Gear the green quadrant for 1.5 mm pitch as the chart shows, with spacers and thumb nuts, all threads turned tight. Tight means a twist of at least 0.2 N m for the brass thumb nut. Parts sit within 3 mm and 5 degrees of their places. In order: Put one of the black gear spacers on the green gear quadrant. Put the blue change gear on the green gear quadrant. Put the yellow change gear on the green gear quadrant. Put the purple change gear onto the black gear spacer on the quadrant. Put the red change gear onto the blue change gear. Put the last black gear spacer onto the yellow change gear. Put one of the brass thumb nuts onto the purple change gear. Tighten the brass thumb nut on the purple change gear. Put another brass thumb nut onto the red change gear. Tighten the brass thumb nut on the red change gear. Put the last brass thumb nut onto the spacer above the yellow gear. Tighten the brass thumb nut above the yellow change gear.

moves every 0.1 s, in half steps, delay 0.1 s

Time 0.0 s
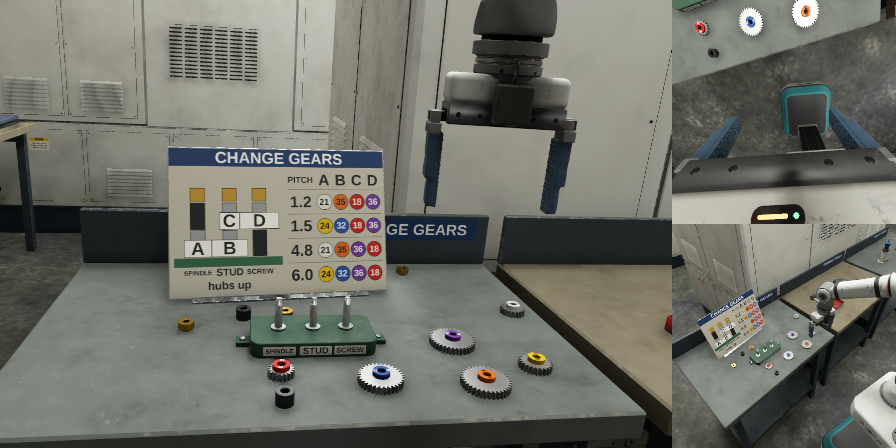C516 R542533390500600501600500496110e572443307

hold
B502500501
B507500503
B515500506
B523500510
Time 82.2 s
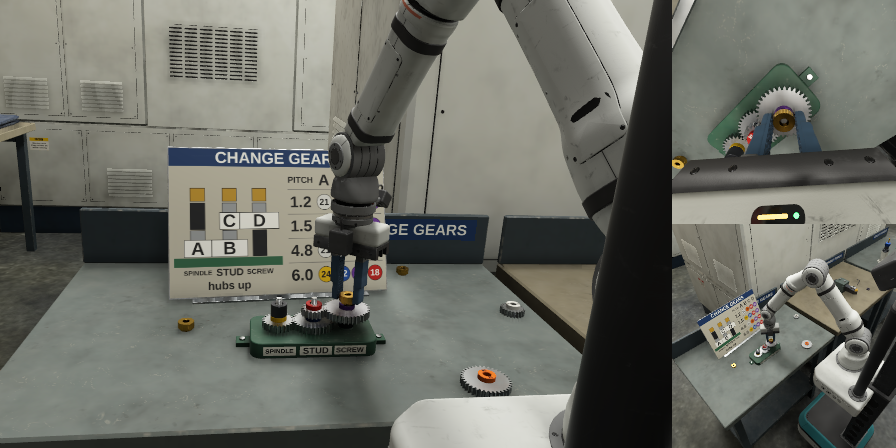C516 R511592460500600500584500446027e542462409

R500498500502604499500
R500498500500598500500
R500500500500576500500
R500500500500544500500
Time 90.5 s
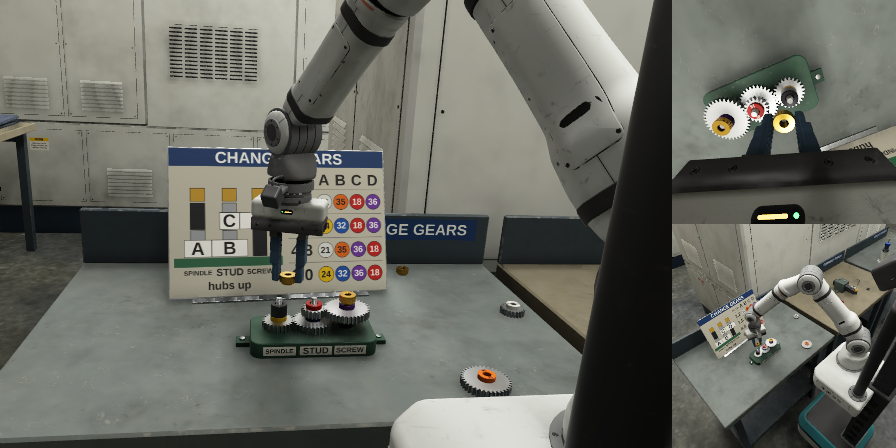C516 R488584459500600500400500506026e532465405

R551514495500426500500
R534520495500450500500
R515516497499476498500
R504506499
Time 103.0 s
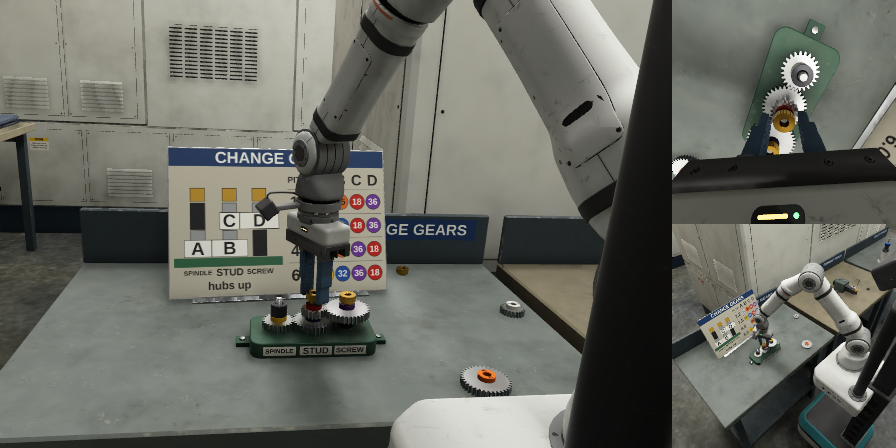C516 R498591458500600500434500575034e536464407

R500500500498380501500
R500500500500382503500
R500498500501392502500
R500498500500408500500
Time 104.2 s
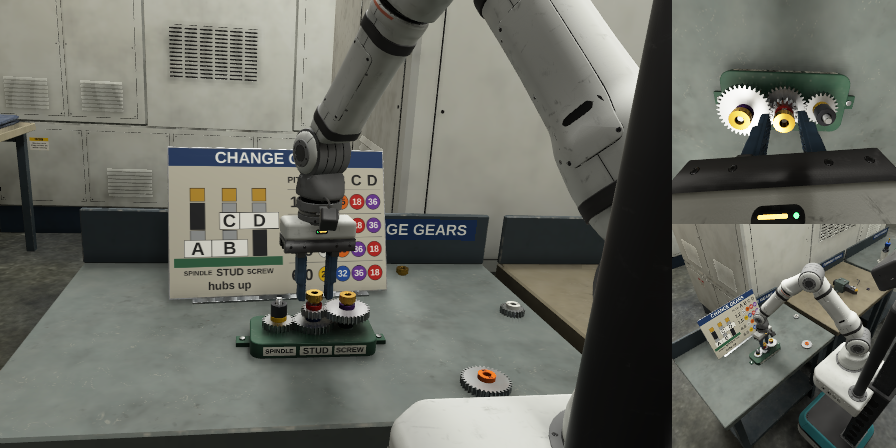C516 R498591458500600500402500481032e536464407

R499502498500618497500
R499502498502620499500
R499502498500620500500
R499502498500620500500
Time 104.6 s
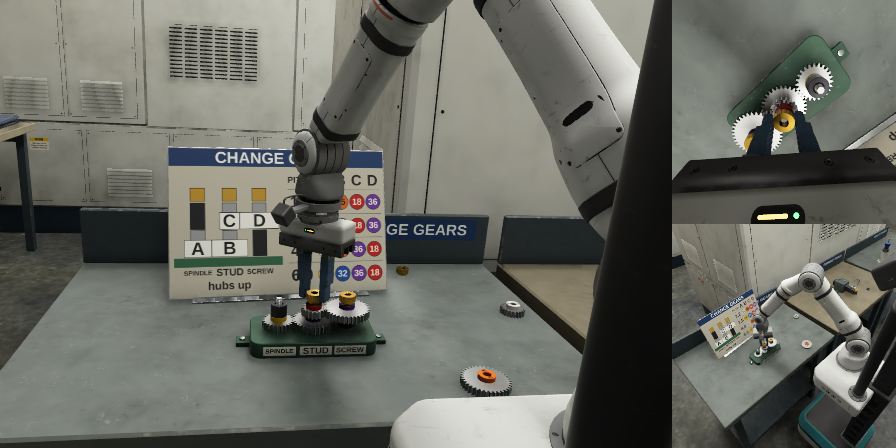C516 R498591458500600500418500557026e536464407

R499500498500620500500
R500500497500620500500
R500500497500622500500
R500500497499622498500
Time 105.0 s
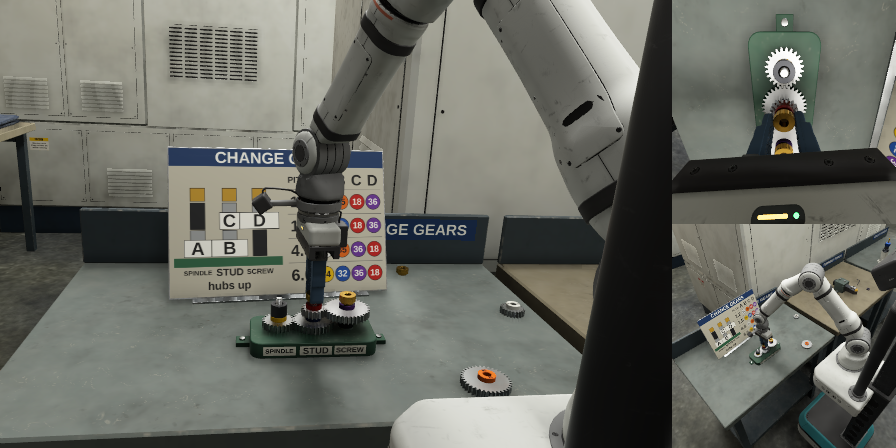C516 R498591458500600500487500599026e536464407

R500500497499620498500
R500500497499620498500
R500500497500620500500
R500500497500620497500
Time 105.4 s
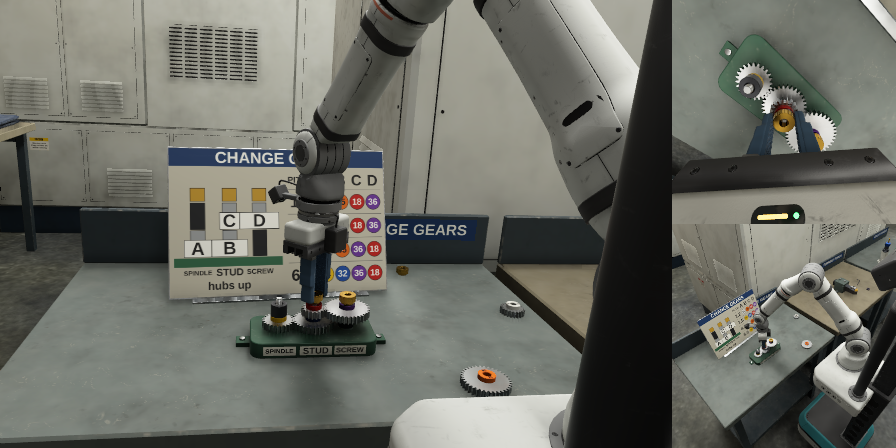C516 R498591458500600500565500576026e536464407

R500500497500620497500
R500500497499620498500
R500500497500620500500
R500500497500620500500
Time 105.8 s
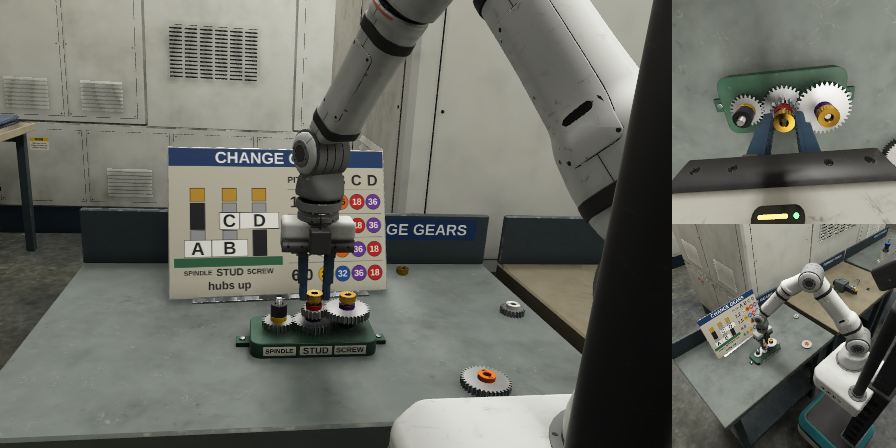C516 R498591458500600500600500503026e536464407

R500500497500620500500
R500500497499622498500
R499500498499622498500
R499500498499620498500
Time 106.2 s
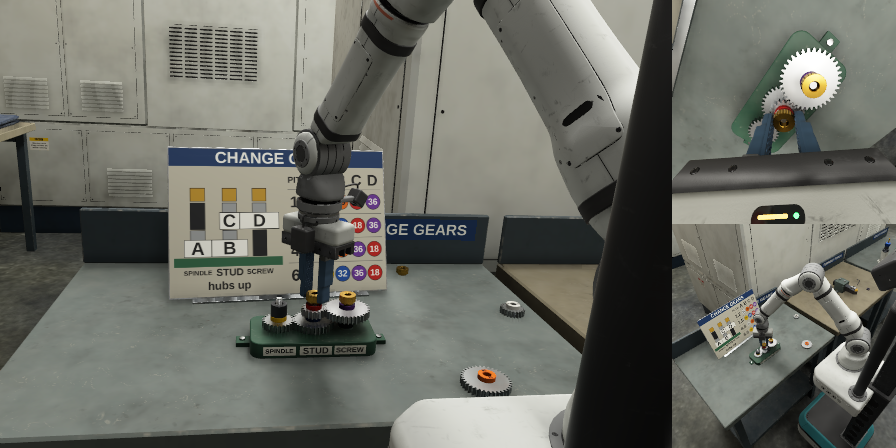C516 R498591458500600500570500428025e536464407

R499500498500620500500
R499500498500618500500
R499500498499610498500
R499500498499586498510
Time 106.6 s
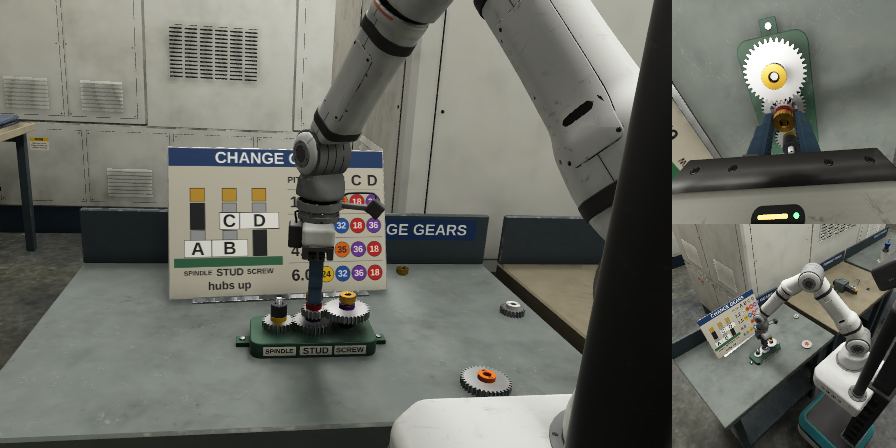C516 R498591458500600500494500400025e536464407

R499500498500522500508
R499500498500454500500
R500500500500408500500
R500500500500388500500
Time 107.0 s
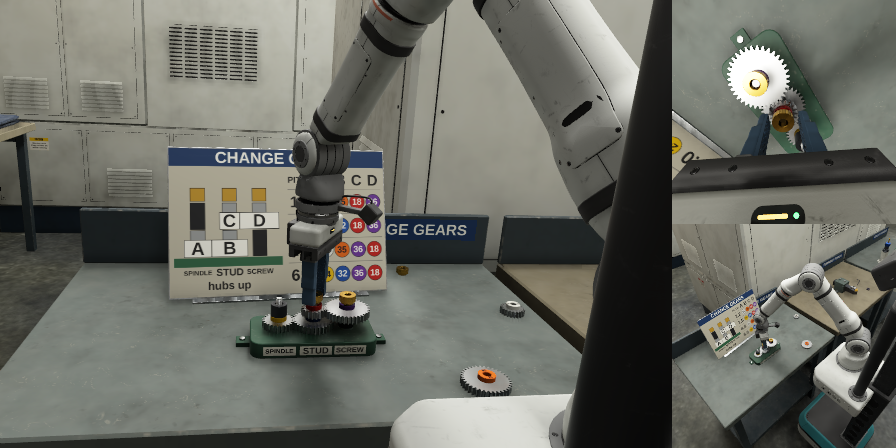C516 R498591458500600500473500404033e536464407

R500500500498380501500
R502498499498380501500
R501500502498380501500
R500500500501380502500
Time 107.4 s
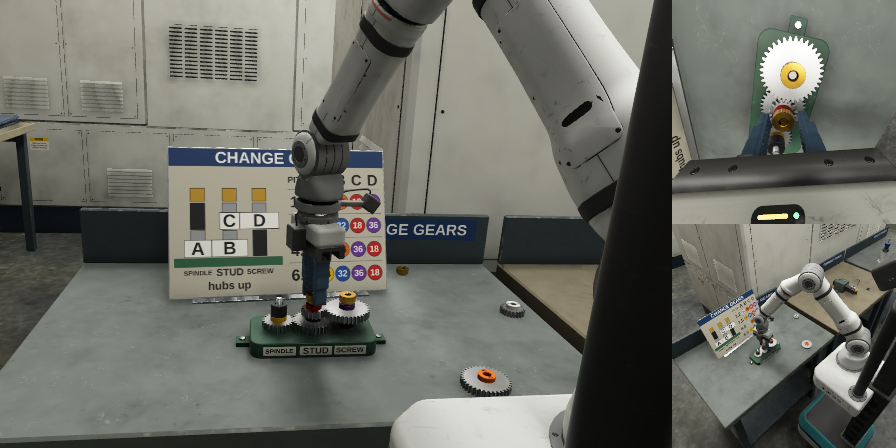C516 R498591458500600500550500414033e536465407

R500500500501380502500
R500498500498380501500
R500500500498380501500
R500500500500380500500
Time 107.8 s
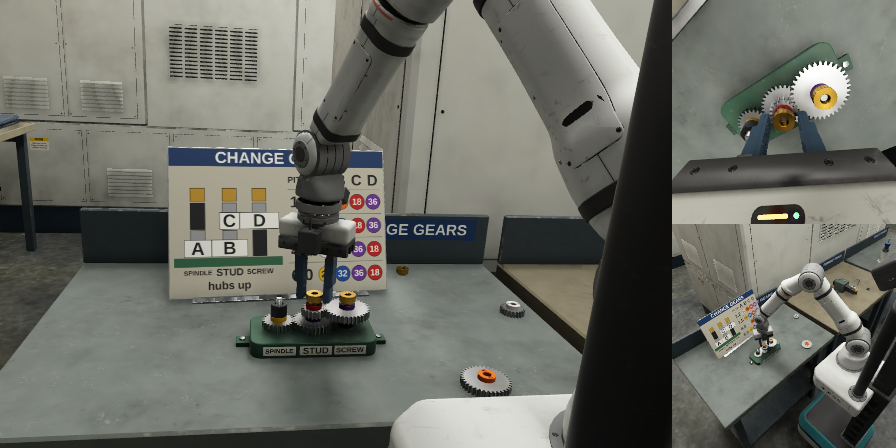C516 R498591458500600500598500479033e536464407

R502500499500380500500
R502498499500380500500
R500500500498380501500
R500500500498380501500
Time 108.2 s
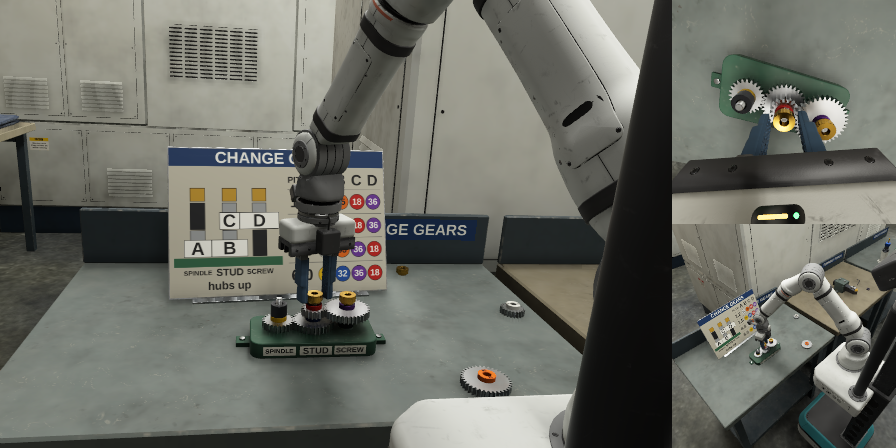C516 R498591458500600500581500558033e536464407

R500500500500380500500
R500500500501380502500
R499500498501380502500
R500498500498380501500
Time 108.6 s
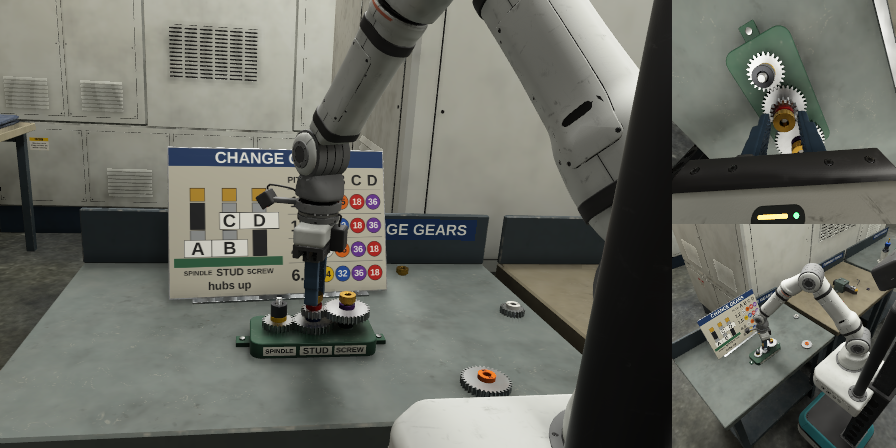C516 R498591458500600500511500599033e536464407

R500498500500380500500
R500500500500380500500
R500500500500380500500
R500500500498380501500
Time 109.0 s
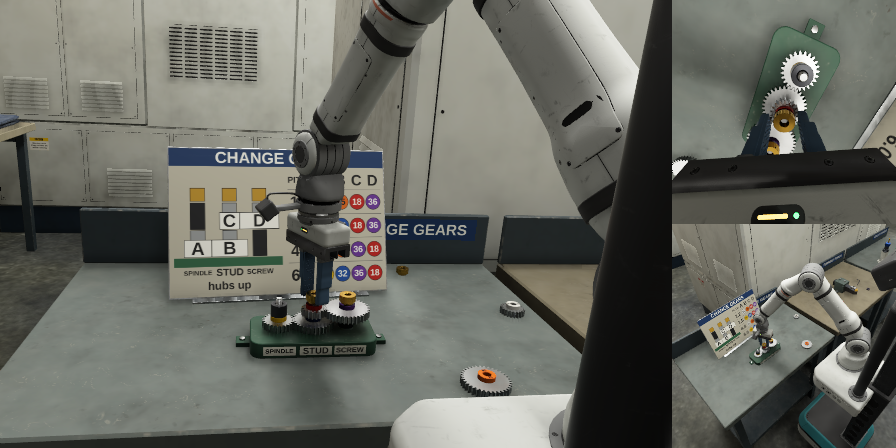C516 R498591458500600500434500575033e536464407

R500500500498380501500
R502500499498382501500
R500498500501390502500
R500500500501408502500
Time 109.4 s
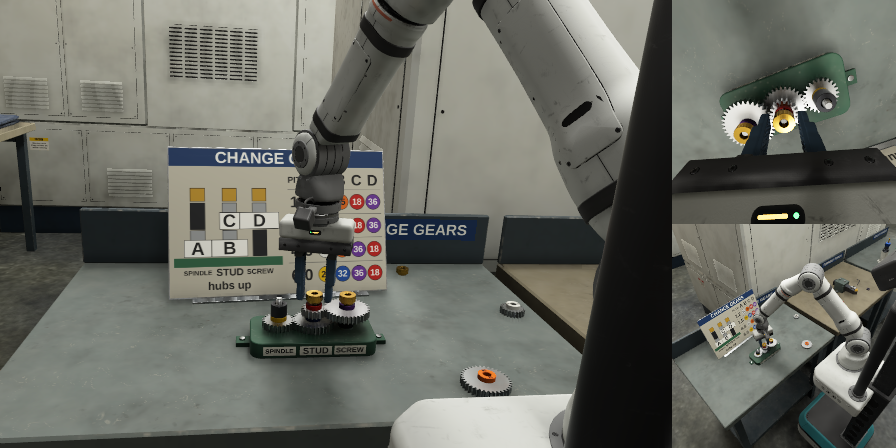C516 R498591458500600500400500502033e536465407

R500500500500442500500
hold
hold
hold
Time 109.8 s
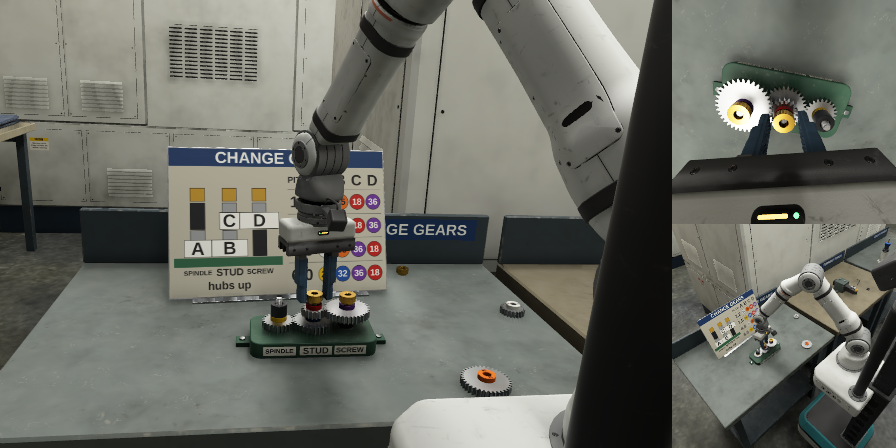C516 R498591458500600500409500459033e535465407

R500498500500536500483
R500498500500572500500
R500500500500600500500
R499500498502612499500
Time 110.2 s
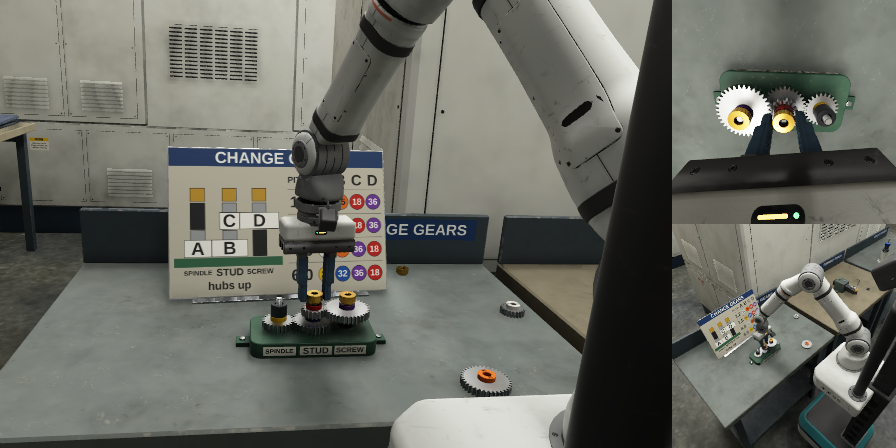C516 R498591458500600500402500481026e536465407

R499500498502618499500
R499500498502620499500
R499500498500620500500
R499500498500620500500
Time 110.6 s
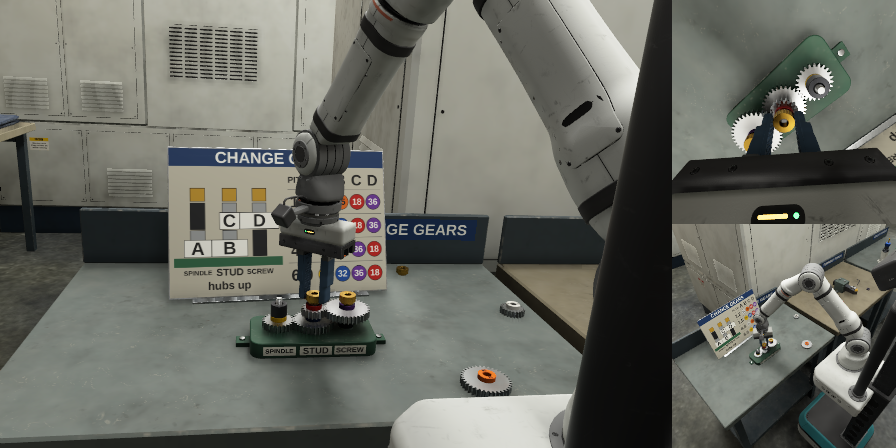C516 R498591458500600500418500557025e536464407

R499500498500620500500
R500500497499622498500
R500500497499620498500
R500500497499620498500
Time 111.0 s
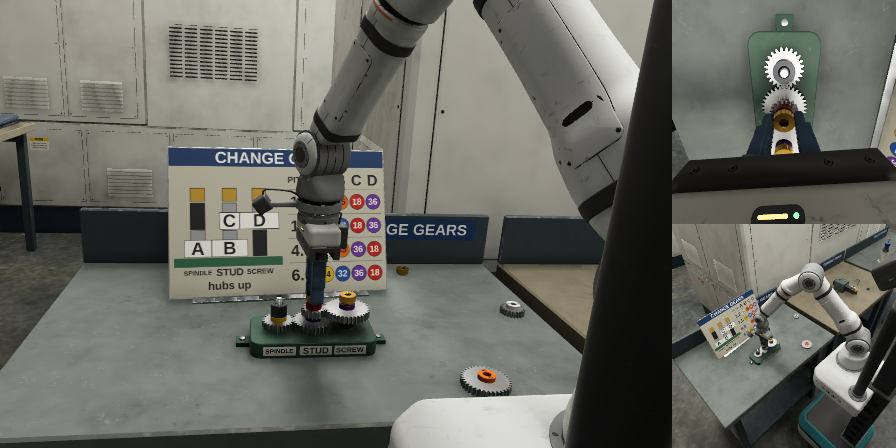C516 R498591458500600500487500599025e536464407

R500500497499620498500
R500500497499620498500
R500500497499620498500
R500500497502622499500
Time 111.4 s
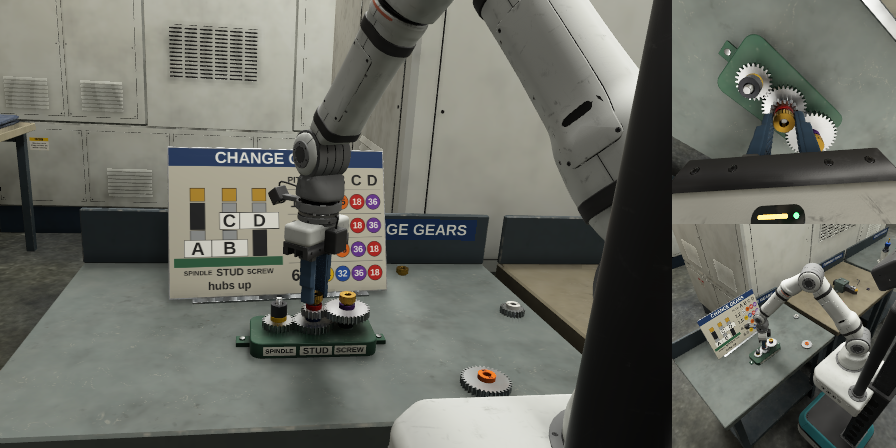C516 R498591458500600500565500576025e536465407

R500500497500622497500
R500500497499620498500
R500500497499620498500
R500500497500620500500
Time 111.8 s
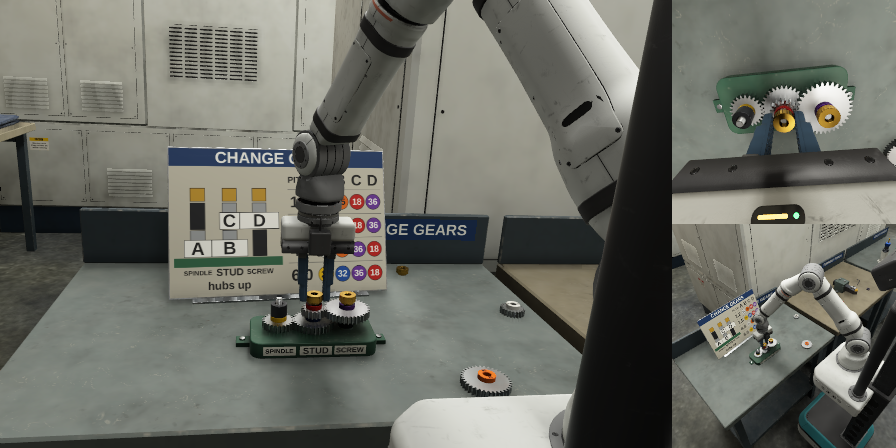C516 R498591458500600500600500503025e536465407

R500500497500620500500
R500500497500620497500
R499500498500620497500
R499500498499620498500
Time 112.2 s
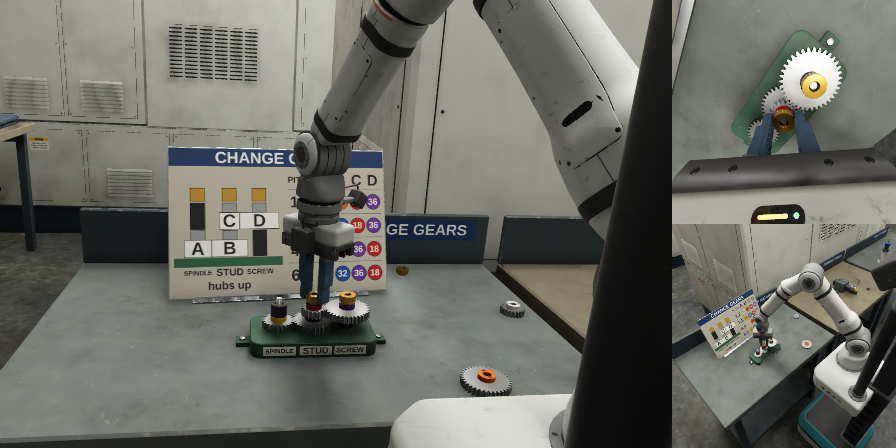C516 R498591458500600500570500428025e536465407

R499500498500620500500
R499500498500620500500
R499500498500610500500
R499500498500588500510
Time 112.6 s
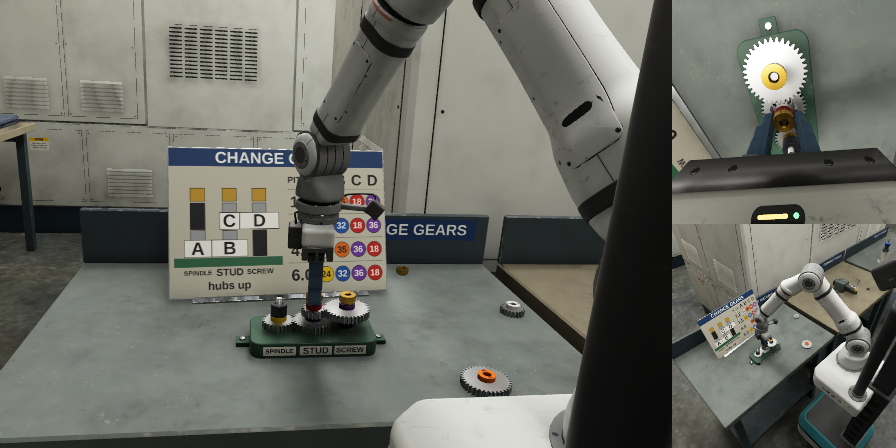C516 R498591458500600500494500400025e536465407

R499500498500528500508
R499500498500466500500
R500500500500416500500
R502500499500392500500
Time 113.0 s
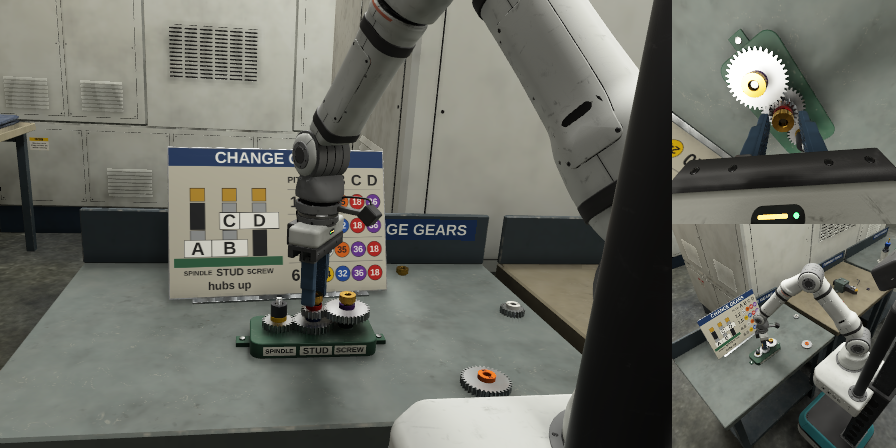C516 R497591458500600500469500405034e536465407

R500500500500382500500
R500498500498380501500
R500498500498380501500
R501500502498380501500
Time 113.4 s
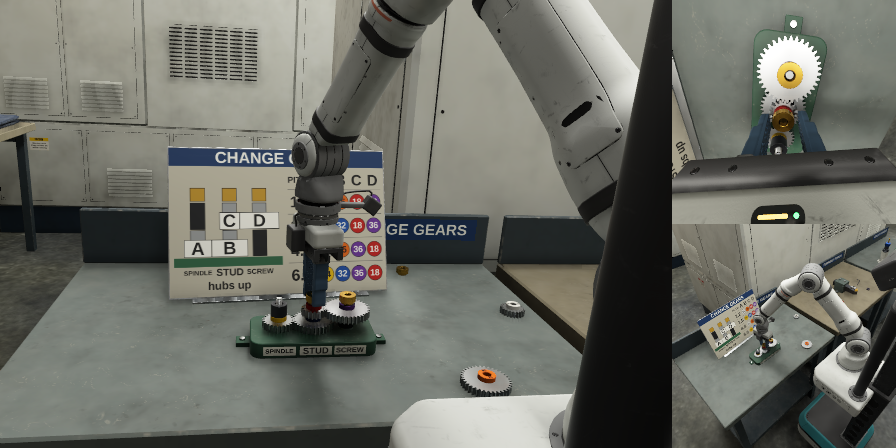C516 R497591458500600500545500411033e535465407

R500500500500380500500
R500500500500380500500
R500498500498380501500
R502500499498380501500
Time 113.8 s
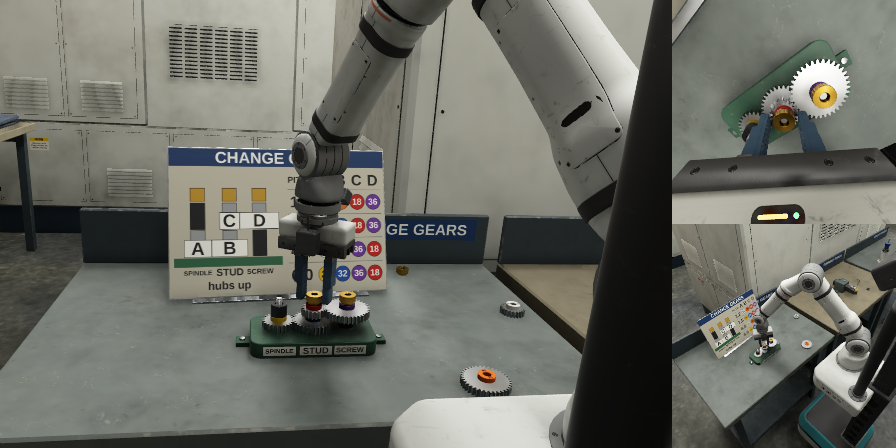C516 R497591458500600500596500473033e535465407

R500500500500380503500
R500500500501380502500
R500498500500380500500
R502500499500380500500
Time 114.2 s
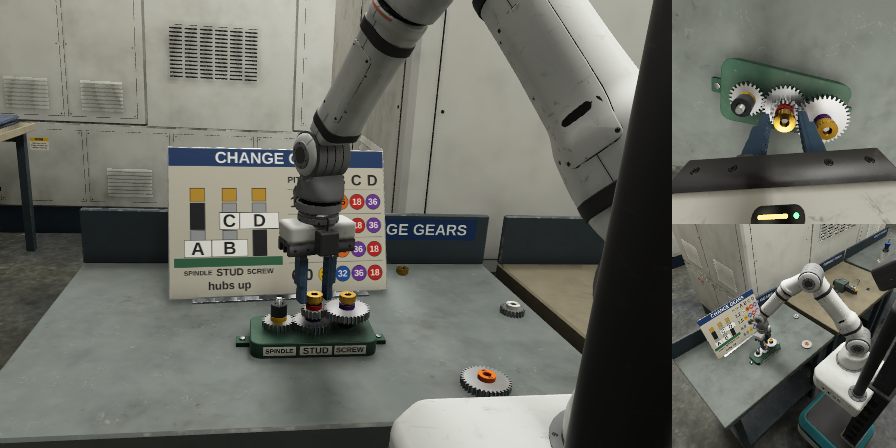C516 R498591458500600500585500553033e536465407

R500500500498380501500
R500500500498380501500
R500500500500380500500
R500500500501382502500
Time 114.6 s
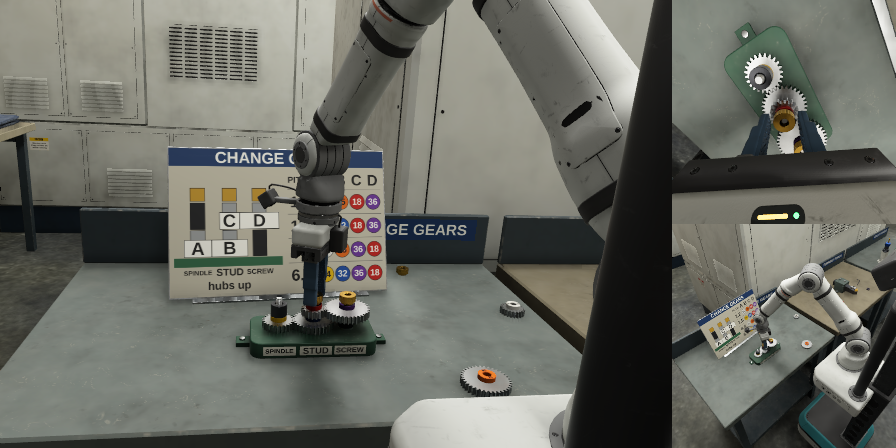C516 R498591458500600500517500598033e536465408

R499498498501398502500
R500498500500424500484
R500500500500480500500
R500500500500538500500
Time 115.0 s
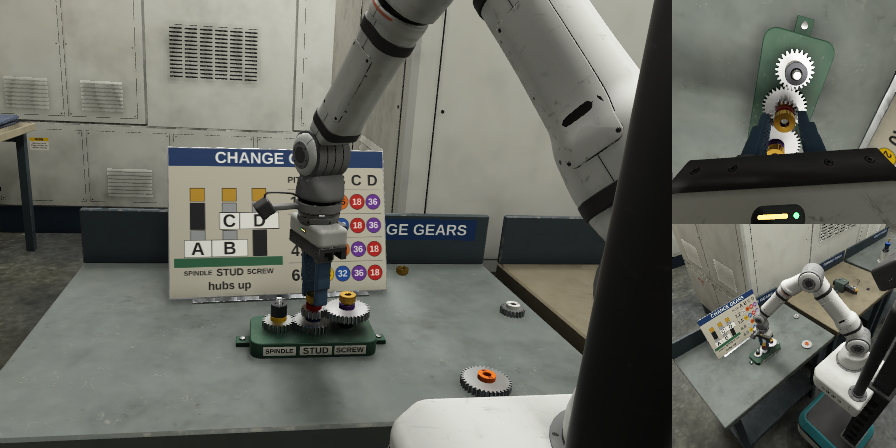C516 R498591458500600500450500586032e536465407

R502500499500586500500
R502500499500608500500
R502500499499618498500
R502500499499620498500
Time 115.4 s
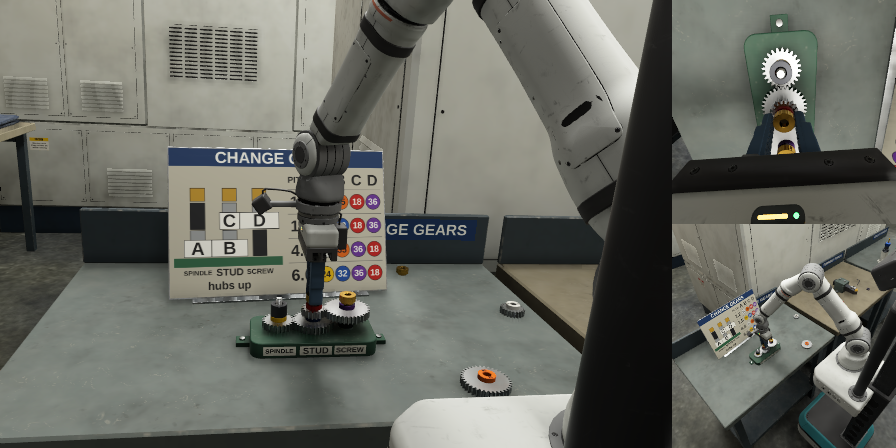C516 R497591458500600500493500600026e536465407

R502500499500622497500
R500500497502620499500
R500500497500620500500
R500500497500620500500
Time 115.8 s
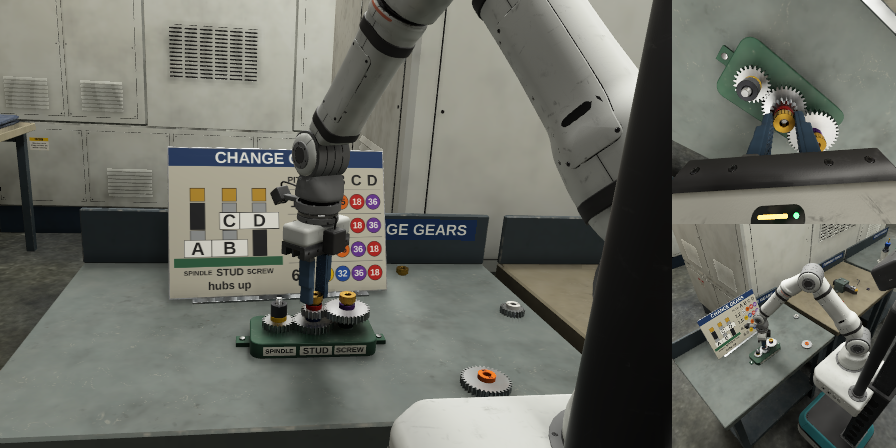C516 R498591458500600500569500572026e536465407

R500500497499620498500
R500500497499620498500
R500500497500620500500
R500500497500622500500
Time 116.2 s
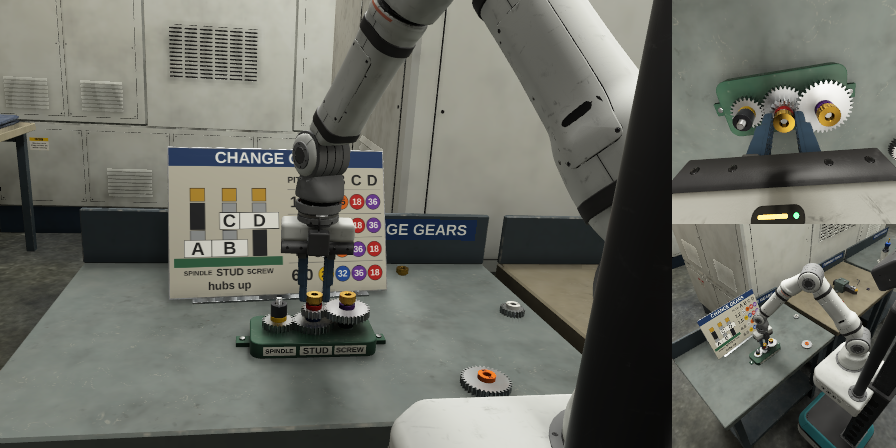C516 R498591458500600500600500498026e536465407

R500500497500622500500
R500500497499620498500
R499500498499620498500
R499500498499620498500
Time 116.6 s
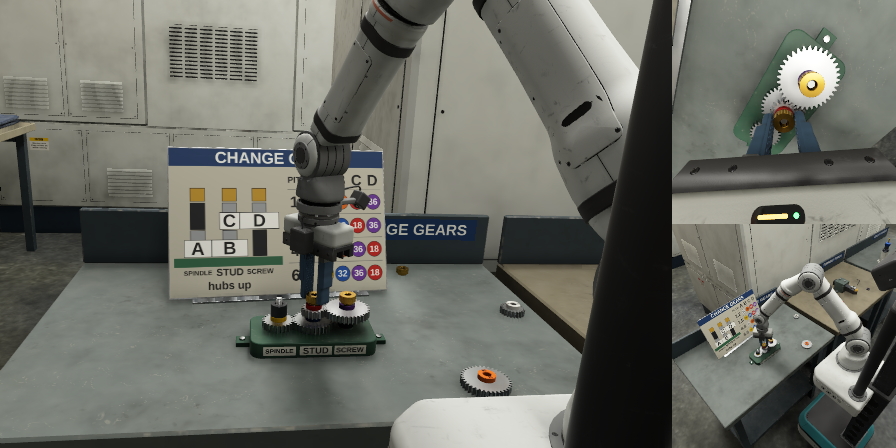C516 R498592458500600500565500424026e536465407

R499500498500620500500
R499500498500618500500
R499500498500602500500
R500500497499582498500
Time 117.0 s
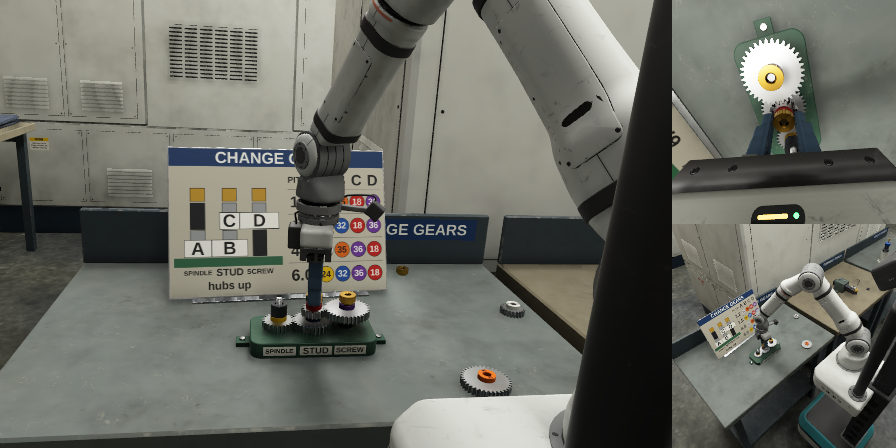C516 R498592458500600500489500401027e536465407

R500500497499548498500
hold
R499500498500504500500
hold
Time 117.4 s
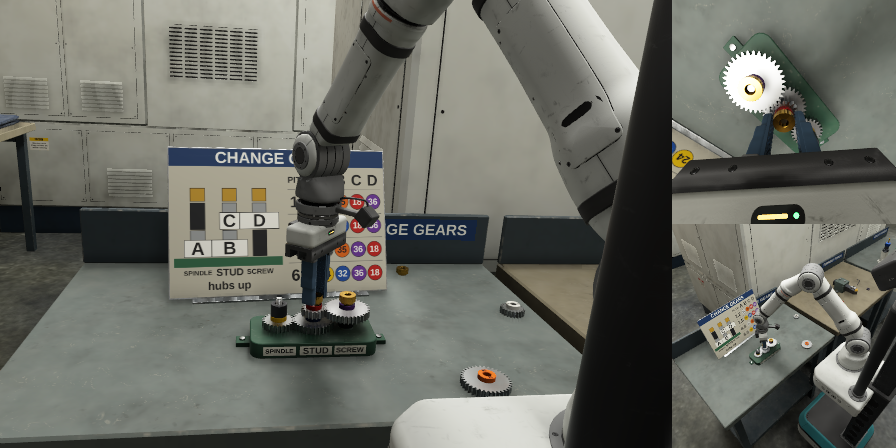C516 R498592458500600500453500412026e535465407

hold
R499500498500476500510
R499500498500446500508
R499500498498414501500
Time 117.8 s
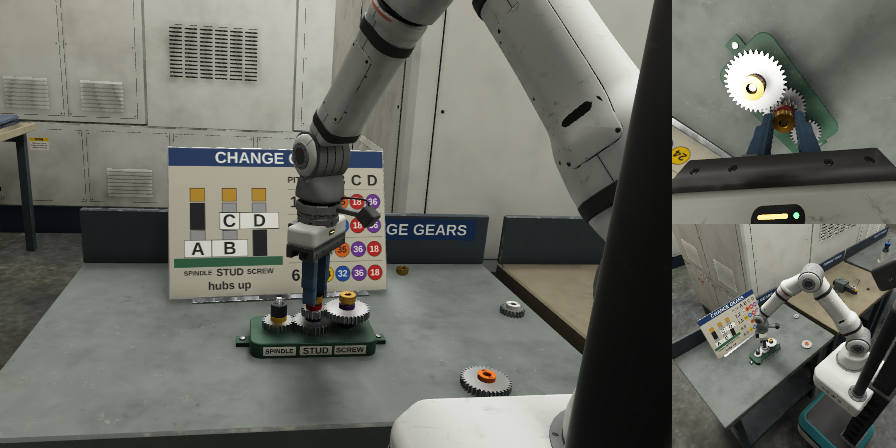C516 R498592458500600500461500408026e535465407

R499500498498392501500
R500498500498382501500
R500498500498380501500
R500500500500380503500
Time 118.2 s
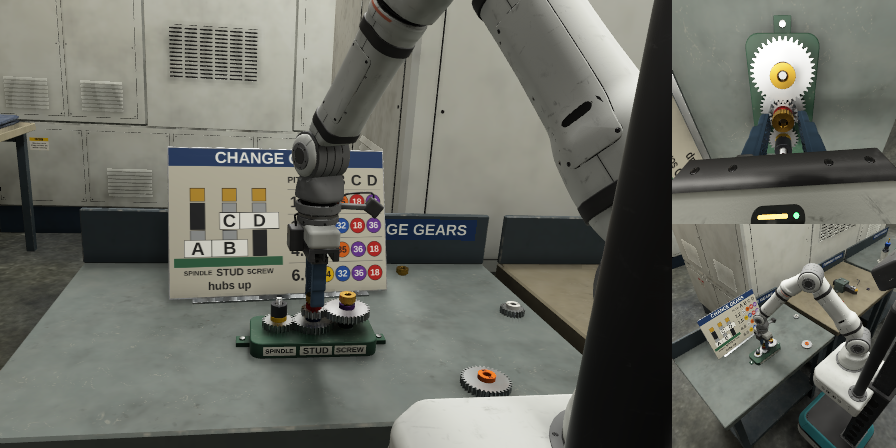C516 R498592458500600500533500406034e535465407

R501500502501382502500
R501500502500400500500
R500498500500428500466
R499500498500482500500
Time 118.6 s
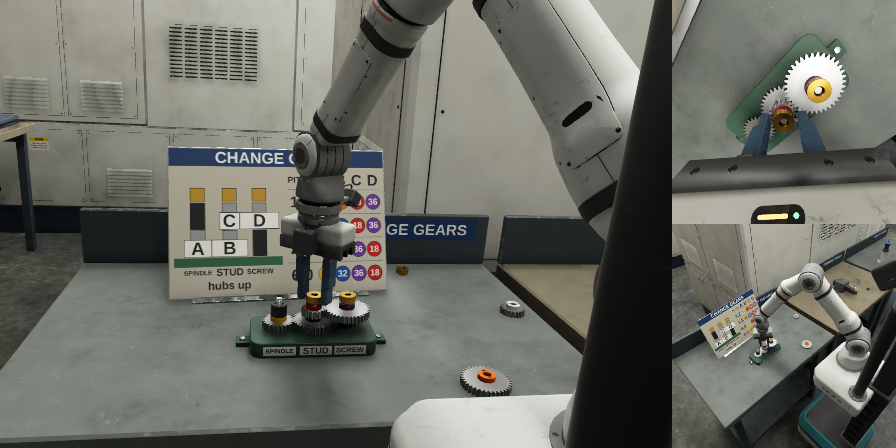C516 R498592458500600500588500453034e536465407

R500500500500534500500
R500500500500580500500
R500500500500604500500
R500500500500598500500
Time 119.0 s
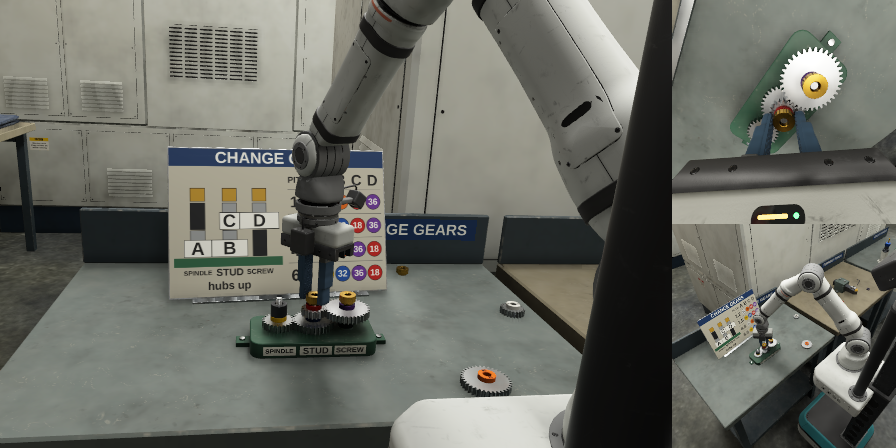C516 R498592458500600500571500430027e535465407

R502500499499576498500
R502500499499544498500
hold
R502500499500504500500
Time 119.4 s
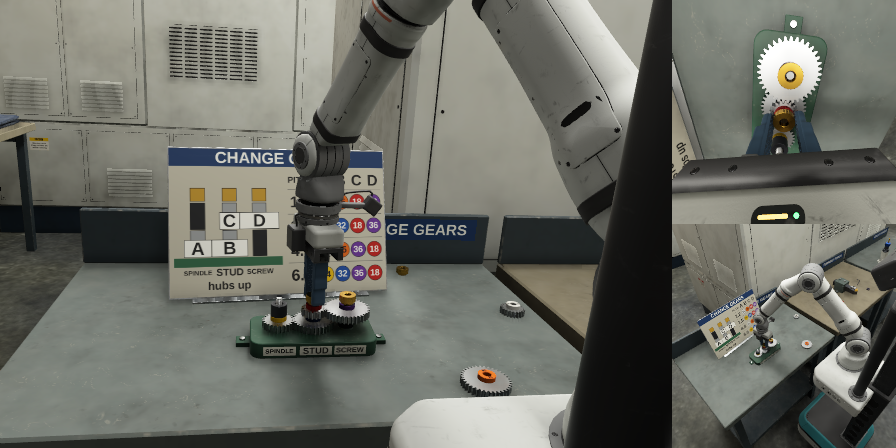C516 R498592458500600500534500406026e536465407

hold
hold
R500500497500524500500
R500500497500548500500
R502500499499560498500
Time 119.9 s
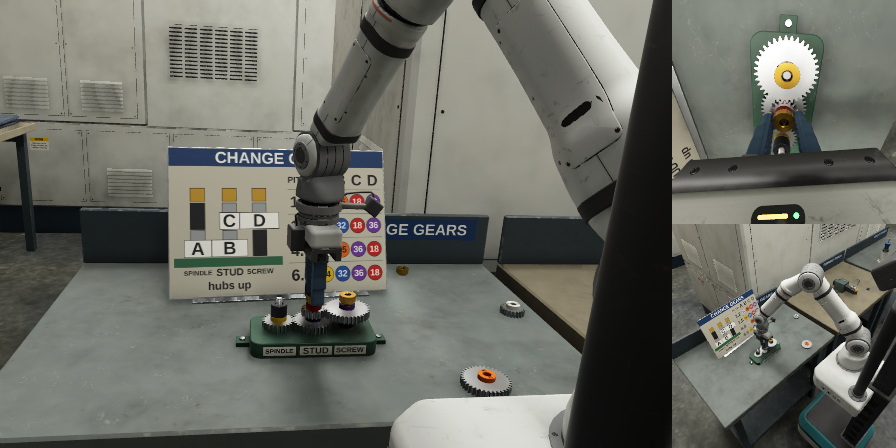C516 R497592458499600500524500403026e536465407

R502500499499556498500
R502500499500538500500
hold
hold
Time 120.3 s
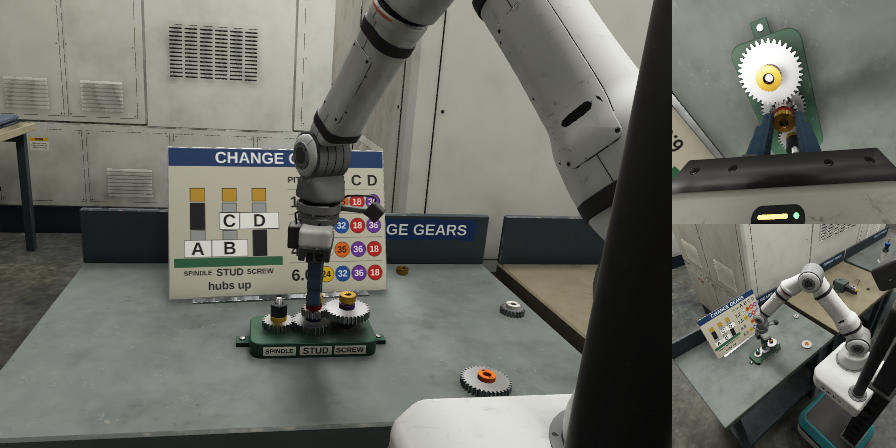C516 R498592458499600500493500400026e536465408

hold
R499500498499502498518
hold
hold
R500498500
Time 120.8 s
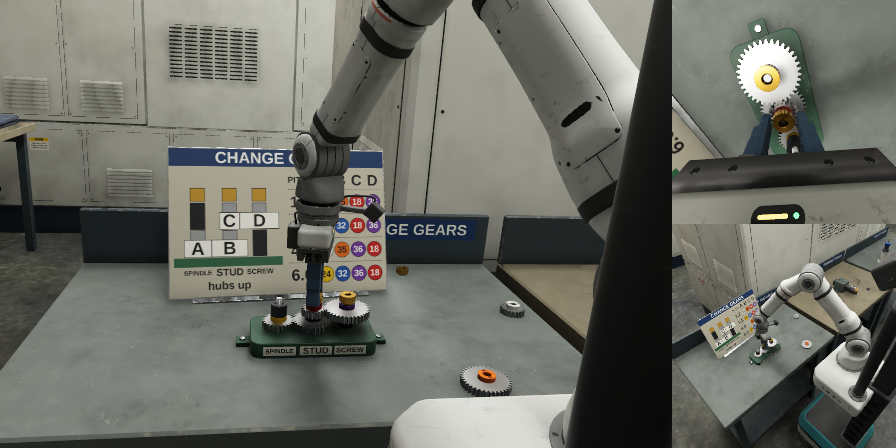C516 R498592458500600500492500400035e535465408

hold
hold
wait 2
R505478504500494500500
R511458512500482500500
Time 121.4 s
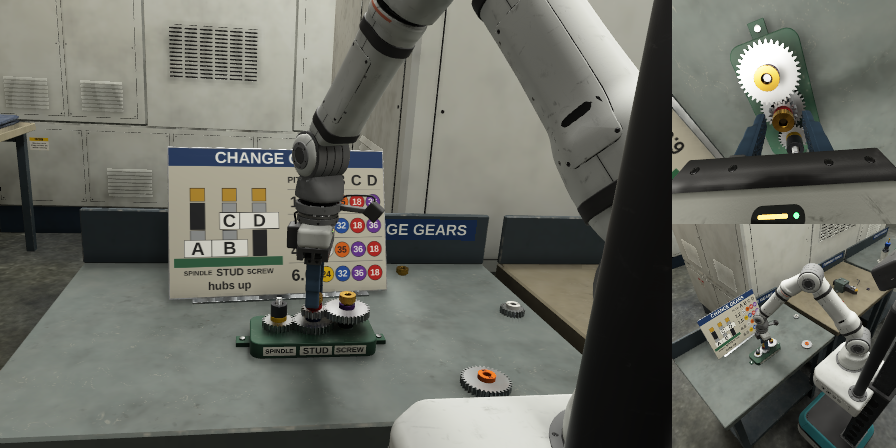C516 R498592458500600500492500400044e535465408

R531456532501450502500
R550474552501418502500
R562494569500398500500
R565506569500392500500
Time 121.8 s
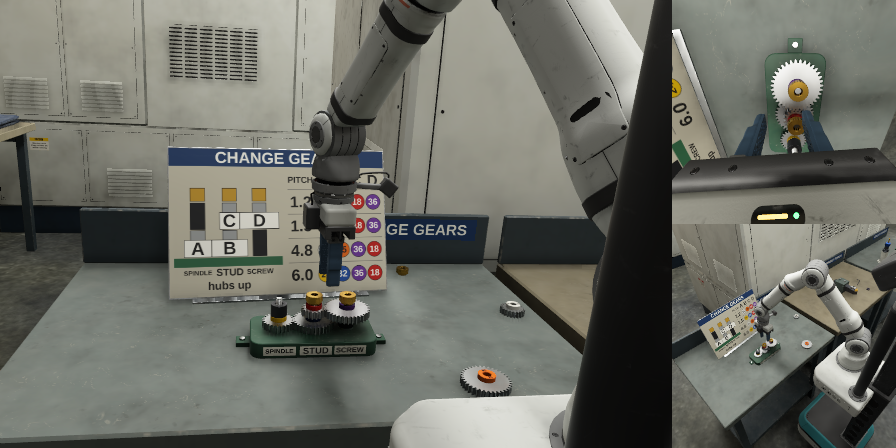C516 R505584465500600500532500405044e541462407

R565512569500390500500
R565512569500390500500
R566512571500390500500
R563512570500390500500
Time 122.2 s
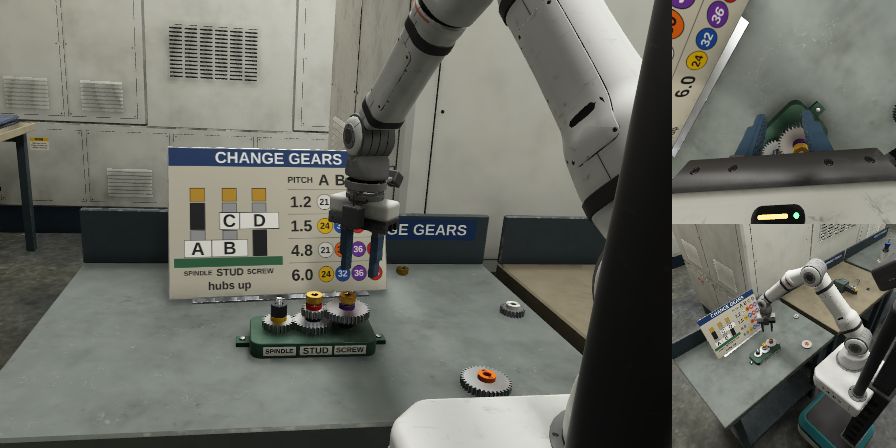C516 R518586479500600500588500453044e546466415

R564512567500390500500
R560512570501388502500
R558510569501388502500
R554510567500390500500
